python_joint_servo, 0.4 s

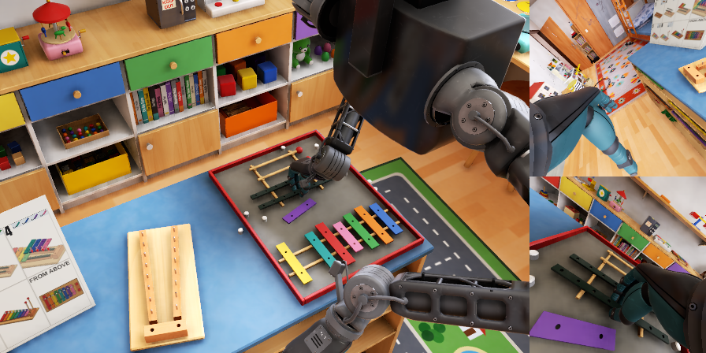R joints -51 13 -30 116 -48 -92 132, 72 -227 24, 0 -4 -100, 0 -100 4, 12, tips 15 32 124, 24 60 125, 6 59 126, -10 40 66. L joints 33 83 -62 130 30 -52 67, 429 319 239, 0 0 -100, -100 0 0, 96, tips 15 12 123, 21 -106 124, 4 -106 125, -13 -107 122. Torso joints 509. Camera 716 664 1171, -36 -61 -71, -86 50 1
right.servo_j([-0.884, 0.226, -0.530, 2.028, -0.834, -1.609, 2.305])
right.gripper.move(0.012)
right.move_thumb(0.015, 0.032, 0.124)
right.move_index(0.024, 0.060, 0.125)
right.move_middle(0.006, 0.059, 0.126)
right.move_ring(-0.010, 0.040, 0.066)
left.servo_j([0.570, 1.446, -1.086, 2.272, 0.525, -0.908, 1.166])
left.gripper.move(0.096)
left.move_thumb(0.015, 0.012, 0.123)
left.move_index(0.021, -0.106, 0.124)
left.move_middle(0.004, -0.106, 0.125)
left.move_ring(-0.013, -0.107, 0.122)
torso.move(0.509)

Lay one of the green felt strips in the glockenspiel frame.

right.gripper.move(0.000)
right.move_thumb(0.016, 0.042, 0.122)
right.move_index(0.023, 0.056, 0.124)
right.move_middle(0.006, 0.054, 0.124)
right.move_ring(-0.010, 0.040, 0.063)
